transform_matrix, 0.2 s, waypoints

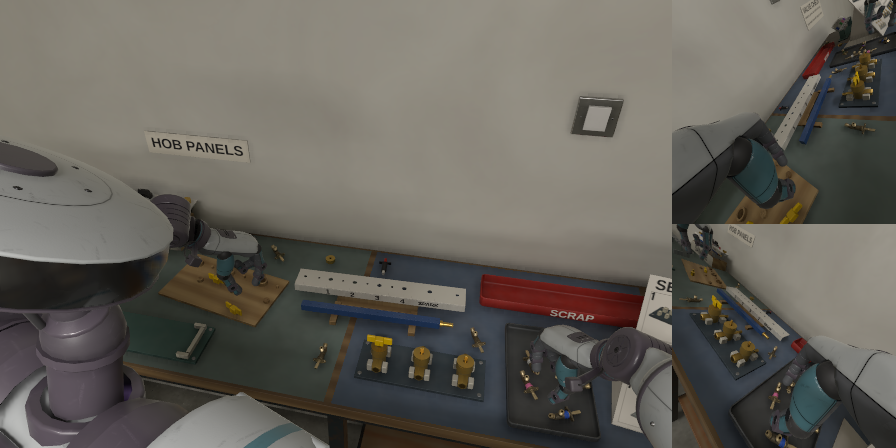R 689 -323 98, 3 12 -99, 70 70 11, 28, tips 21 24 153, 22 91 155, 9 54 93. L 563 319 125, 4 -3 -100, -93 35 -5, 12, tips 21 -35 153, 23 -81 155, 9 -54 93. Base. Camera -62 -386 954, 66 47 -59, 56 -83 -3
right matrix: -0.712 0.701 0.029 0.689 0.699 0.705 0.122 -0.323 0.065 0.107 -0.992 0.098; gripper: 0.028; thumb: 0.021 0.024 0.153; index: 0.022 0.091 0.155; middle: 0.009 0.054 0.093
left matrix: -0.355 -0.934 0.042 0.563 -0.935 0.355 -0.026 0.319 0.009 -0.049 -0.999 0.125; gripper: 0.012; thumb: 0.021 -0.035 0.153; index: 0.023 -0.081 0.155; middle: 0.009 -0.054 0.093
base: 0.000 0.000 0.000

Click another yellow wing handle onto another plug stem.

right matrix: -0.712 0.701 0.028 0.689 0.699 0.705 0.121 -0.323 0.065 0.106 -0.992 0.097; gripper: 0.027; thumb: 0.021 0.025 0.153; middle: 0.009 0.055 0.093
left matrix: -0.032 -0.998 0.052 0.556 -0.999 0.032 -0.003 0.365 0.001 -0.052 -0.999 0.104; gripper: 0.011; thumb: 0.021 -0.036 0.153
